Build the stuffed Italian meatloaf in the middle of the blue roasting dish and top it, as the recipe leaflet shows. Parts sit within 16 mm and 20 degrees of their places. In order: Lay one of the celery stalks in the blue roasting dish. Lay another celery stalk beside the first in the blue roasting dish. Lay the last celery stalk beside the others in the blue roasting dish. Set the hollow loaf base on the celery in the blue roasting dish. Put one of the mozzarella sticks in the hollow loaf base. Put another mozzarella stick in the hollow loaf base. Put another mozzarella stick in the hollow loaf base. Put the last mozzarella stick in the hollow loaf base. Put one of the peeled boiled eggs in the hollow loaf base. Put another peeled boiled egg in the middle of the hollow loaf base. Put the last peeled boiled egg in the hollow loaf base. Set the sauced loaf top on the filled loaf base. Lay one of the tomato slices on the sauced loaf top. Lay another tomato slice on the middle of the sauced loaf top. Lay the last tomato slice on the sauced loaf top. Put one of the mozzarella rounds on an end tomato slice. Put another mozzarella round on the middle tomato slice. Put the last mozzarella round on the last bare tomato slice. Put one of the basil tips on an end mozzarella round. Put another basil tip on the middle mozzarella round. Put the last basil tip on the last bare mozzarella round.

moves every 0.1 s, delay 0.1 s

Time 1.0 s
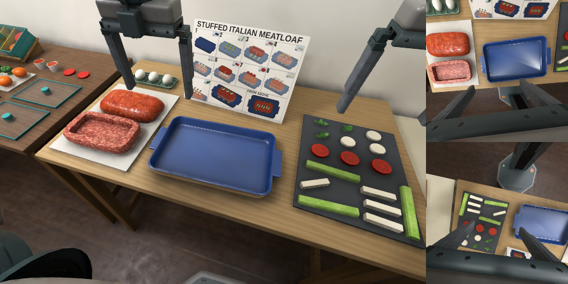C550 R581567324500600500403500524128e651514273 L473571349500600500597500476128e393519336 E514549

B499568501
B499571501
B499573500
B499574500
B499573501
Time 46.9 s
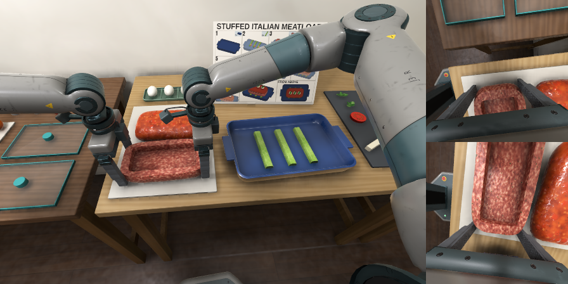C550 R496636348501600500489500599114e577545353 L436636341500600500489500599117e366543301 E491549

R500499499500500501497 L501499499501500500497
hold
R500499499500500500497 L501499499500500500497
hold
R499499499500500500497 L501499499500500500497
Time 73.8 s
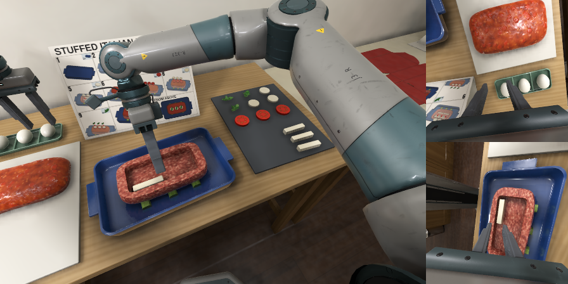C550 R471617329517591462463542583031e544541351 L368618368500600500405500469054e354538284 E491549

R568502532507501503500
R568503532507500503500
R569503532507501502500e568496495
R569504532507501502500e568496491
R569504532507501502500
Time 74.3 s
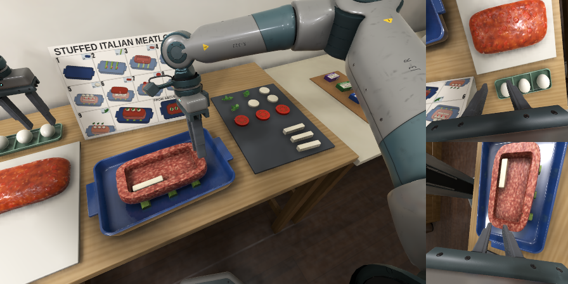C550 R497618342512595470462532587031e572538352 L367618368500600500405500469054e354538284 E491549

R569504533507501503500
R569504533507501503500
R569504533507501502500
R569504532508501502500e559503477
R568504532508500502500e556503475
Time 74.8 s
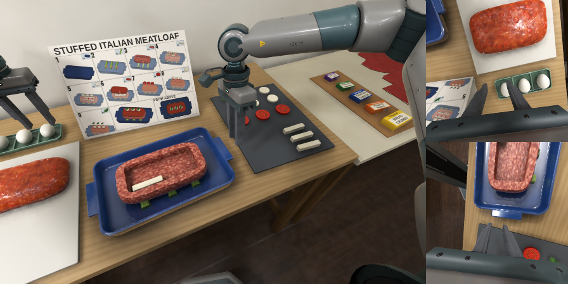C550 R524619355507598479463522590031e599538346 L367617368500600500405500469054e354538284 E491549

R568503532508501503500e554505473
R569504532507501502500e550505472
R569505533507501502500
R569506533508501502500
R568509532508501503500
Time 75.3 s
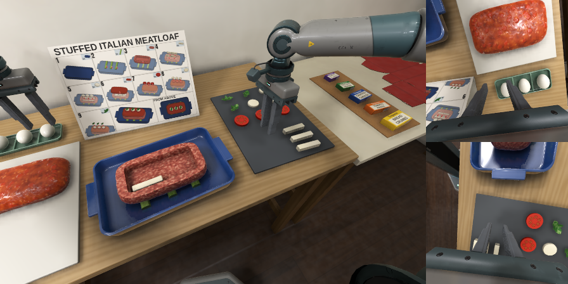C550 R550621368504599489463511592031e621539335 L367618368500600500405500469054e353538284 E491549

R565513530508501502500
R553518524506501502500
R538520517505500501500
R521515510
R510509504502500500500
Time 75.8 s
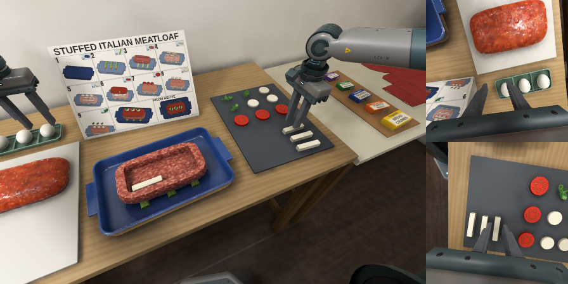C550 R573627380500600498464502593031e635545324 L367617368500600500405500469054e353538284 E491549

hold
hold
hold
hold
hold
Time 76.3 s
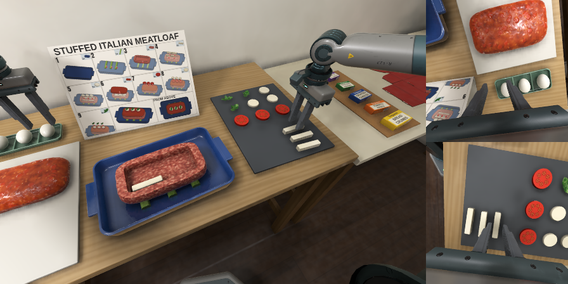C550 R576630381500600500464500593031e637546323 L367617368500600500405500469054e353538284 E491549

hold
R499499499
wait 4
R501502498
R501506498500499500500
R502509498
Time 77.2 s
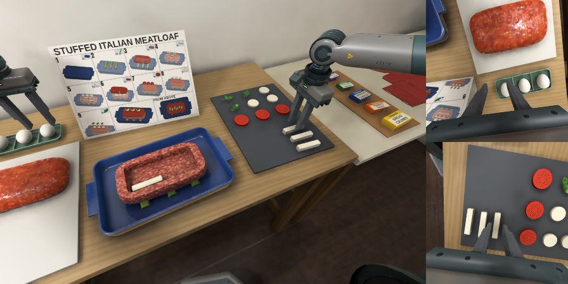C550 R576630381500600500464500593031e637546323 L367617368500600500405500469054e353538284 E491549

R501511498e497502503
hold
R500504499
R500501499501500500500
R501500499501500500493
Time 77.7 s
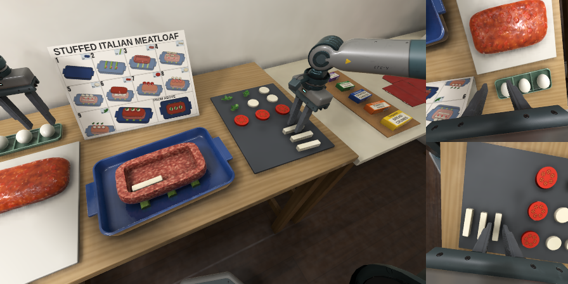C550 R576633381500600500463500593031e637547324 L367617368500600500405500469054e353538284 E491549

hold
hold
R500499499
R500499499500500500495
hold
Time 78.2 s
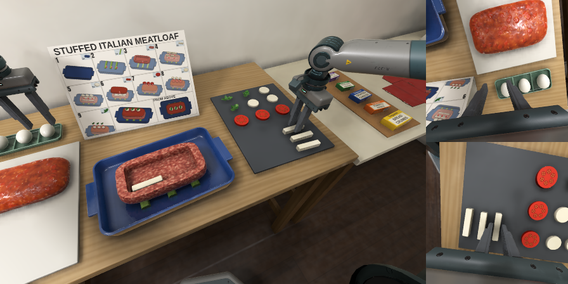C550 R576633381500600500463500593019e637547323 L367617368500600500405500469054e353538284 E491549

R500499499500500500497
hold
R500499499500500500497
hold
R500497499
R500484499
R500471499
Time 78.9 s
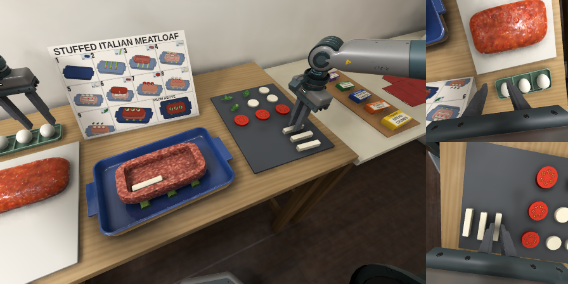C550 R576633381500600500463500593016e637547323 L367617368500600500405500469054e353538284 E491549

R500471499
hold
R500492498
hold
hold
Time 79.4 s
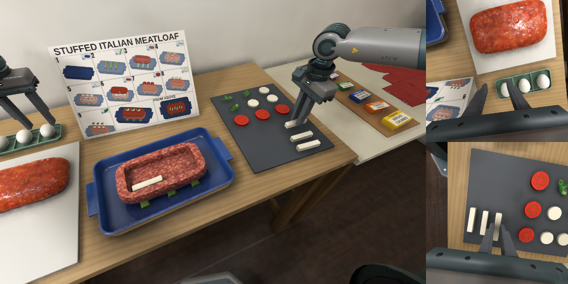C550 R576626381500600500463500593016e638544323 L367617368500600500405500469054e353538284 E491549

hold
R492490496501500500500
R481482492502500500500
R463478485504499501500
R448480479505499502500e484487513
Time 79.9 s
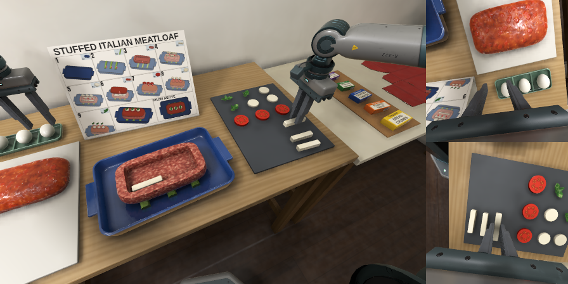C550 R573622380500600501463499593016e637543323 L367617368500600500405500469054e353538284 E491549

R437486474506499503500
R432490472507499503500
R431493472507499504500
R431494472507499504500e464492526
R431495472507499504500e461491527
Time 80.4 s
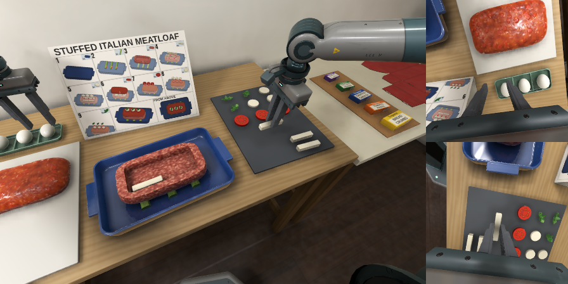C550 R548618370496599511462489592016e629539329 L367618368500600500405500469054e354538284 E491549

R430495471507499504500e453490529
R430495471507499504500
R430495471507499504500
R431495471507499504500
R431496471507498504500e435494526
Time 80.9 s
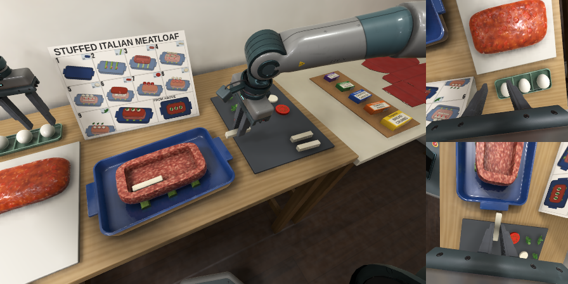C550 R520616359492598520462478590016e612535340 L367618368500600500405500469054e354538284 E491549

R431495471507498504500e431492523
R431495471507498504500
R431495472507499504500
R431496471507499504500
R431496472507499504500
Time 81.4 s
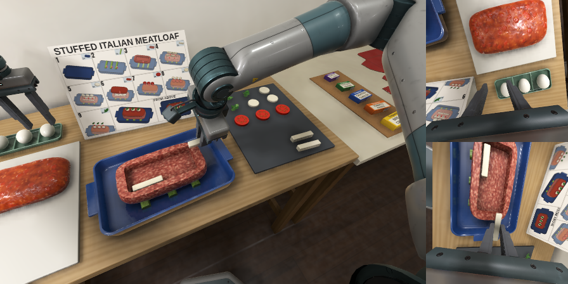C550 R493614349487595530461468586016e584532349 L367617368500600500405500469054e354538284 E491549

R431496472507499504500e419498504
R431497472507499504500e419498499
R433500472507499504500
R438509474506499503500
R448518477505499503500
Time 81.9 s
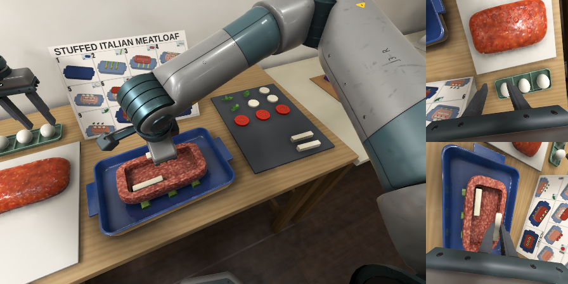C550 R465614338483591538462458583016e552531351 L367618368500600500405500469054e354538284 E491549

R466526485
R482528491
R495524496
R500518498
R501510499
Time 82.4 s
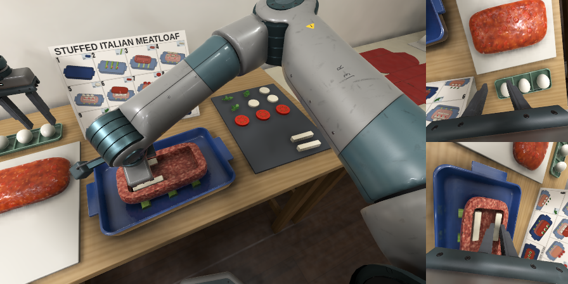C550 R454624333481589541462455581016e535539349 L368618368500600500405500469054e354538284 E491549

hold
hold
hold
hold
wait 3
R502499499
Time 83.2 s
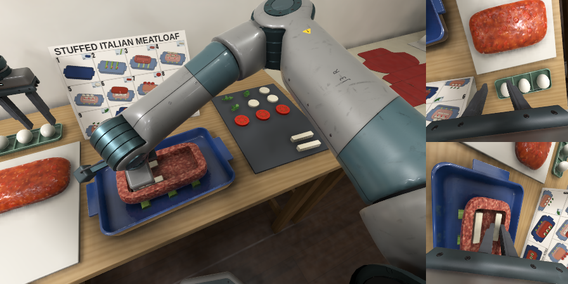C550 R454626333481589541462455581016e535541350 L368618368500600500405500469054e354538284 E491549

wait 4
R501499499500500500510
hold
hold
hold
R501494499
R501487499
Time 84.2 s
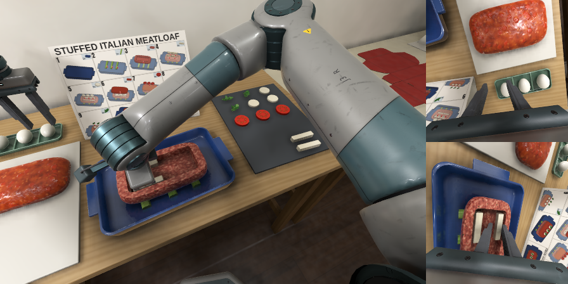C550 R454626333481589541462455581026e535541350 L368618368500600500405500469054e354538284 E491549

R510479501
R524474504499500499500e527478503
R543476508497501498504
R559482512495502498500
R569491514494502497500
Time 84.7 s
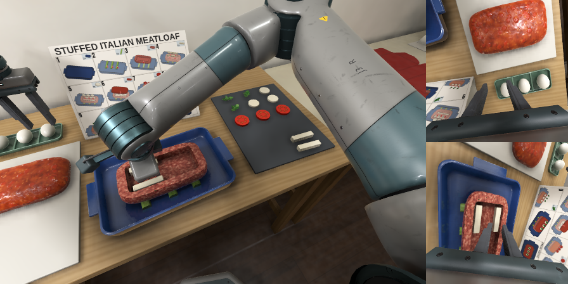C550 R460619335482590540462456581030e542535350 L368618368500600500405500469054e354538284 E491549

R574498515493502497500e579497504
R576502515493502497500e581499499
R576503514493502497500
R576504514493502496500
R576504514492503496500
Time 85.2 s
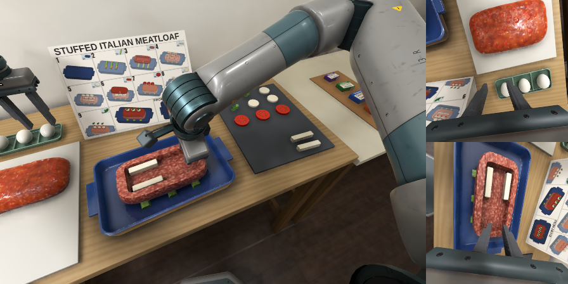C550 R487617341485593533463464586030e572533351 L367618368500600500405500469054e354538284 E491549

R575504515492503496500e581505480
R575504515492503497500e580505474
R576504515493502497500e578505469
R576504515493502497500e575507465
R576503515493502497500e570508462
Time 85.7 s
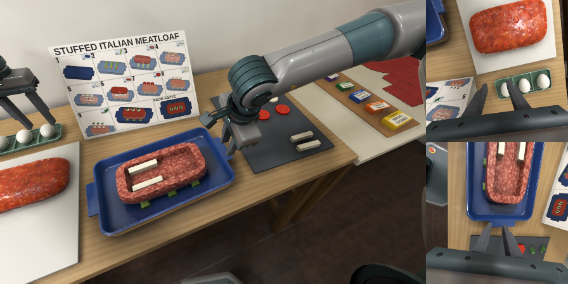C550 R517619347490597523464475590030e605535343 L367618368500600500405500469054e354538284 E491549

R576504514493502497500e566509459
R576504514493502497500
R575504515493503497500
R575504515492503496500
R575504515492503496500e542510461
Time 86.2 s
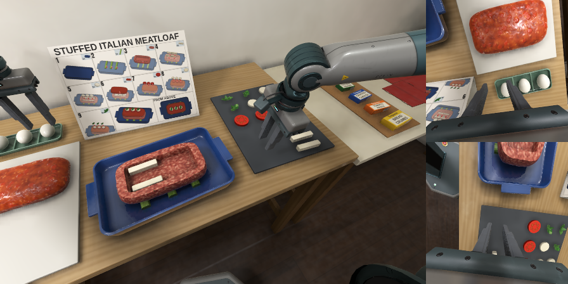C550 R546621353494599514466485593030e632538327 L367618368500600500405500469054e353538284 E491549

R575506515493502497500e535509463
R575510514493502497500
R566515512494502497500
R551520509495502497500
R533519506
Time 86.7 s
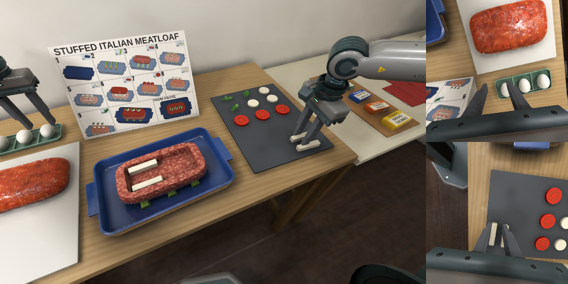C550 R575624360498600503469496595030e647543311 L367617368500600500405500469054e353538284 E491549

R517513503498501498500
hold
hold
hold
hold
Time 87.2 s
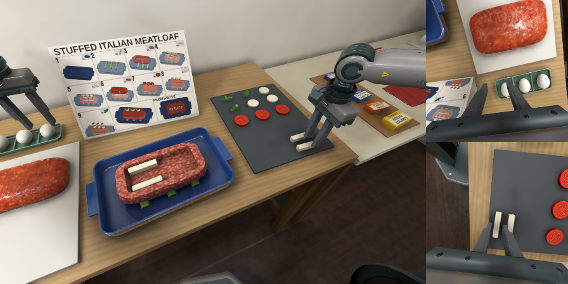C550 R584629361500600500470500595030e649546309 L367618368500600500405500469054e353538284 E491549

hold
hold
R499499499
R498499499
hold
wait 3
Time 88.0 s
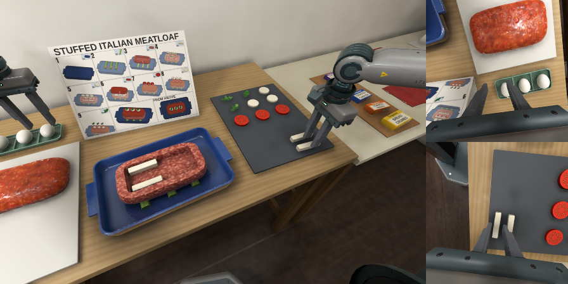C550 R583629361500600500470500595030e649546309 L367617368500600500405500469054e353538284 E491549

R501503499
R501507499500500501500
R501510498
R501511499
R500508499
hold
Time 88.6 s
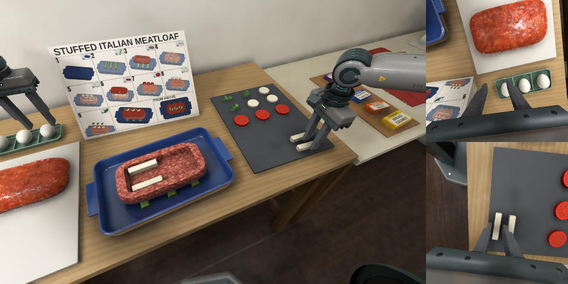C550 R584633361500600500470500595030e649547309 L367617368500600500405500469054e353538284 E491549

R500501499
R500500499501500500494
hold
hold
hold
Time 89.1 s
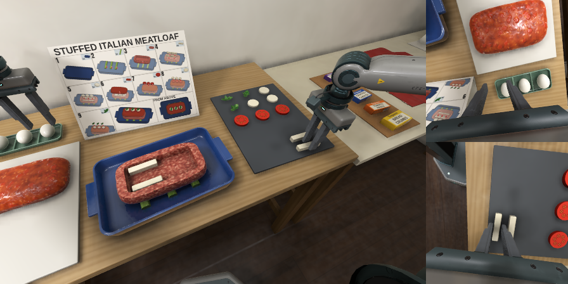C550 R583634361500600500470500595024e649547309 L367617368500600500405500469054e353538284 E491549

hold
R500499499500500500495
hold
R500499499500500500496
hold
R500491499
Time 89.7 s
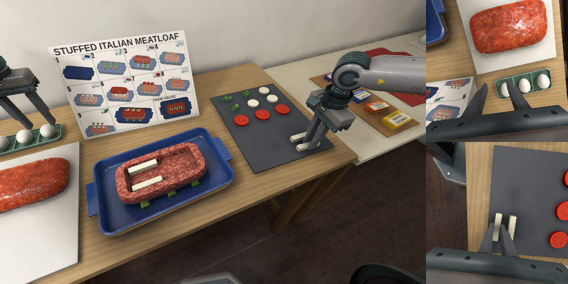C550 R583634361500600500470499595017e649547309 L367617368500600500405500469054e353538284 E491549

R501476499
R501469499e500488498
R500476498
R500487498
hold
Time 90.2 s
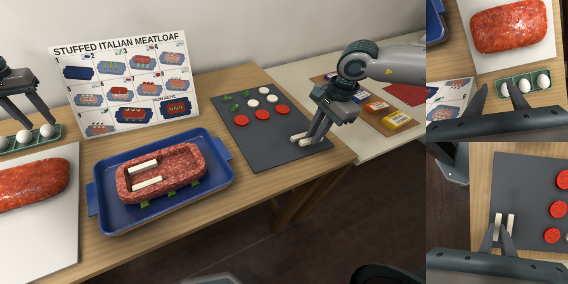C550 R584626361500600501470499595017e650545308 L367617368500600500405500469054e353538284 E491549

hold
hold
R491490497499499499500
R480482493497499499500
R462477489495498498500
